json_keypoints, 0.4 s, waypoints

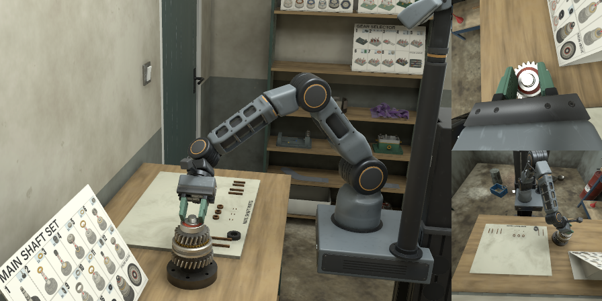R 517 320 181, 1 79 -61, 100 -1 0, 39. Base. Camera 269 1510 793, 13 -93 -34, -99 -15 2
{"arm": {"points": [515.5, 225.3, 254.7, 487.3, 320.6, 181.4, 545.9, 319.8, 181.2]}, "base": [0.0, 0.0, 0.000]}

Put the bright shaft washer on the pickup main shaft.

{"arm": {"points": [515.6, 225.6, 254.8, 480.8, 320.8, 181.4, 552.4, 319.9, 181.1]}, "base": [0.1, 0.0, 0.000]}
